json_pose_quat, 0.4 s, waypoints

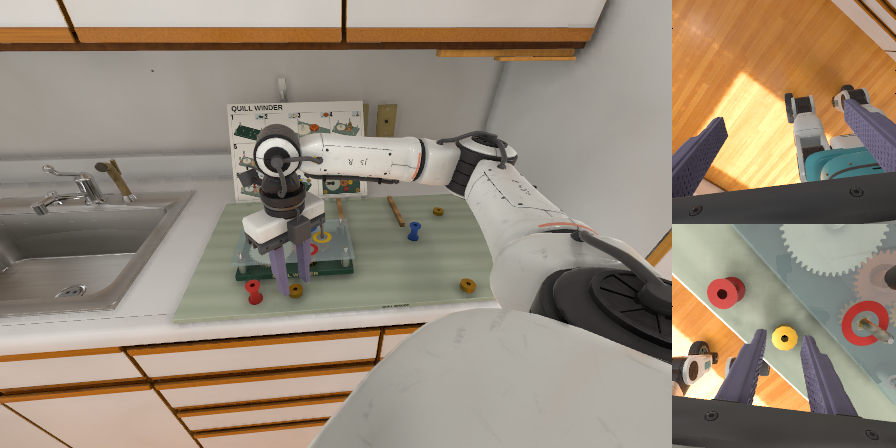R 420 -309 51, 0 0 -100, -14 -99 0, 38. L 319 192 244, 0 0 -100, 0 -100 0, 128. Base. Head -51 35. Camera 125 -69 445, 51 -64 -57, -78 -62 0
{"right": {"position": [0.420, -0.309, 0.051], "rotation": [0.000, 0.998, -0.068, 0.000], "gripper": 0.038}, "left": {"position": [0.319, 0.192, 0.244], "rotation": [0.001, 1.000, 0.000, 0.000], "gripper": 0.128}, "base": [0.000, 0.000, 0.000], "head": [-0.897, 0.610]}

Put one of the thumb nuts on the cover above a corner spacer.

{"right": {"position": [0.421, -0.310, 0.028], "rotation": [0.000, 0.998, -0.070, 0.002], "gripper": 0.044}, "left": {"position": [0.320, 0.192, 0.244]}}
